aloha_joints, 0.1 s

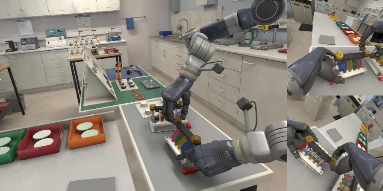R joints 49 70 -101 109 37 -65 58, 480 -121 962, -1 0 -100, 98 22 -1, 24, tips 14 26 125, 23 65 125, 6 64 125, -10 43 56, -22 42 51. L joints 71 13 -94 93 43 -38 28, 475 -6 897, 2 -76 -64, -100 -2 -1, 61, tips 16 4 125, 17 -99 126, 6 -45 63, -11 -43 56, -22 -42 51. Torso joints 658. Base. Camera 712 427 1274, -21 -91 -35, -96 25 -8
[1.245, 0.234, -1.646, 1.631, 0.742, -0.667, 0.493, 0.63, 0.016, 0.004, 0.125, 0.017, -0.099, 0.126, 0.006, -0.045, 0.063, -0.011, -0.043, 0.056, -0.022, -0.042, 0.051, 0.849, 1.215, -1.756, 1.907, 0.641, -1.140, 1.009, 0.25, 0.014, 0.026, 0.125, 0.023, 0.065, 0.125, 0.006, 0.064, 0.125, -0.010, 0.043, 0.056, -0.022, 0.042, 0.051, 0.658, 0.000, 0.000, 0.000]

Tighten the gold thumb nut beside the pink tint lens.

[1.227, 0.244, -1.633, 1.628, 0.757, -0.675, 0.489, 0.48, 0.014, -0.030, 0.125, 0.018, -0.062, 0.127, 0.006, -0.045, 0.063, -0.011, -0.043, 0.056, -0.022, -0.042, 0.050, 0.911, 1.343, -1.815, 1.844, 0.959, -0.825, 0.558, 0.28, 0.014, 0.025, 0.125, 0.023, 0.066, 0.125, 0.006, 0.066, 0.125, -0.010, 0.042, 0.056, -0.021, 0.041, 0.052, 0.657, 0.000, 0.000, 0.000]
